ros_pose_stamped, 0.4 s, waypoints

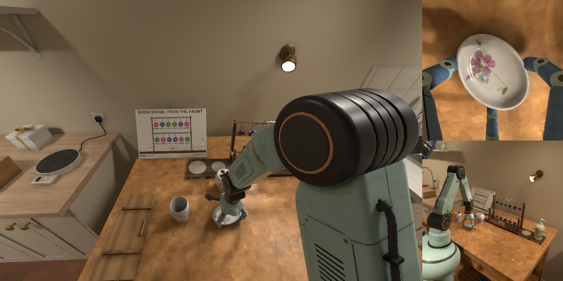R 383 122 25, 7 3 -100, 73 -69 3, 93, tips 0 -59 147, 48 27 147, -44 24 146. Base. Camera 56 207 683, 79 -3 -61, -4 -100 0
pose: {position: {x: 0.3828, y: 0.1224, z: 0.0251}, orientation: {x: 0.918, y: 0.395, z: 0.036, w: 0.001}}
gripper: {position: 0.0935}
thumb: {thumb_x: 0.0000, thumb_y: -0.0586, thumb_z: 0.1469}
index: {index_x: 0.0478, index_y: 0.0274, index_z: 0.1466}
middle: {middle_x: -0.0444, middle_y: 0.0241, middle_z: 0.1465}
base: {forward: 0.0000, left: 0.0000, turn_left: 0.000}

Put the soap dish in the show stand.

pose: {position: {x: 0.4027, y: 0.1346, z: 0.0991}, orientation: {x: 0.919, y: 0.386, z: 0.083, w: 0.008}}
gripper: {position: 0.0787}
thumb: {thumb_x: 0.0000, thumb_y: -0.0527, thumb_z: 0.1471}
index: {index_x: 0.0368, index_y: 0.0211, index_z: 0.1458}
middle: {middle_x: -0.0354, middle_y: 0.0221, middle_z: 0.1465}
base: {forward: 0.0000, left: 0.0001, turn_left: 0.000}
